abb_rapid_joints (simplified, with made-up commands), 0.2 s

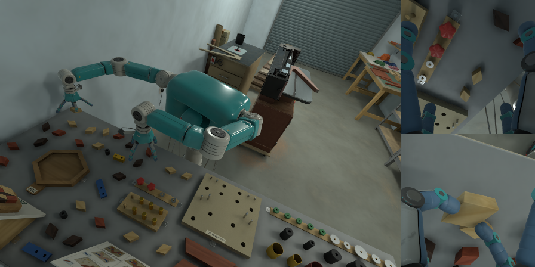R joints 24 83 -25 70 -95 85 97, 391 -664 67, 0 -1 -100, 29 96 -1, 27, tips 0 -20 111, 90 0 114, 0 20 110, -90 0 114. L joints 103 19 -75 81 -78 90 -8, 416 -45 210, 0 0 -100, 0 -100 0, 126, tips 0 73 123, 73 0 123, 0 -73 123, -73 0 123. Torso joints 475. Base. Camera 833 408 893, -68 -33 -66, -57 80 19
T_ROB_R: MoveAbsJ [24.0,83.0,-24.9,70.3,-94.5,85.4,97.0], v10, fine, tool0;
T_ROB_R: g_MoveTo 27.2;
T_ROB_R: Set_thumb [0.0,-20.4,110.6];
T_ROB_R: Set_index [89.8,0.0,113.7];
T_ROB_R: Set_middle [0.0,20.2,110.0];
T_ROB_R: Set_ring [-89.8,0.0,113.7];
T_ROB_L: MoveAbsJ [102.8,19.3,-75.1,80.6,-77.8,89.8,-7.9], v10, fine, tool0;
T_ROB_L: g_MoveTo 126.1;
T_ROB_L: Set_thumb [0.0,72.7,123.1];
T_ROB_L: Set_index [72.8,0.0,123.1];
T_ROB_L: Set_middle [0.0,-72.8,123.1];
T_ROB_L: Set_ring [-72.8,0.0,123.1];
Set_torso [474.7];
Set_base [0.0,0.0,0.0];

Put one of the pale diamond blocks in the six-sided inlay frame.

T_ROB_R: MoveAbsJ [31.4,80.4,-26.8,72.6,-96.9,90.1,106.9], v300, fine, tool0;
T_ROB_R: g_MoveTo 12.4;
T_ROB_R: Set_thumb [0.0,-9.8,104.1];
T_ROB_R: Set_index [83.8,0.0,117.7];
T_ROB_R: Set_middle [0.0,4.0,100.9];
T_ROB_R: Set_ring [-83.8,0.0,117.7];
T_ROB_L: MoveAbsJ [102.8,19.3,-75.1,80.5,-77.8,89.8,-7.9], v10, fine, tool0;
